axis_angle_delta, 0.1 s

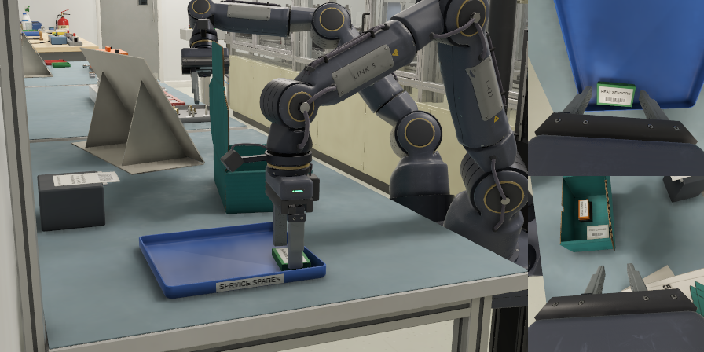R 550 -262 172, -1 56 -83, 100 1 0, 40. L 479 364 27, 0 0 -100, 5 -100 0, 87. Base. Camera 670 1343 397, -15 -96 -25, -99 15 0

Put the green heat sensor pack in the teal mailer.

right position: 0.0 0.0 0.0
left position: 0.0 0.0 -0.8; rotation: -0.02 -0.04 1.00 0.3; gripper: 5.8
base: 0.0 0.0 0.0
